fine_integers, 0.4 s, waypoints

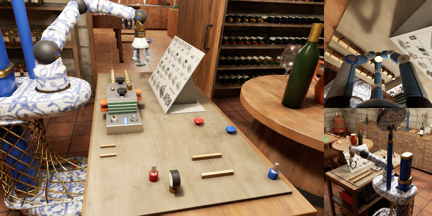R 509 151 119, 1 2 -100, 21 -98 -2, 16, tips 0 -15 146, 14 8 146, -14 8 146. Base. Camera 330 -1116 479, 22 87 -45, 97 -22 4
50891,15141,11863,-31055,-3330,-181,1610,0,-1527,14631,1449,804,14637,-1428,785,14645,0,0,0

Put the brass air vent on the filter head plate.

45332,4760,15411,-30262,8182,9,169,0,-292,14019,-182,-161,13727,187,-102,13730,-2,42,1
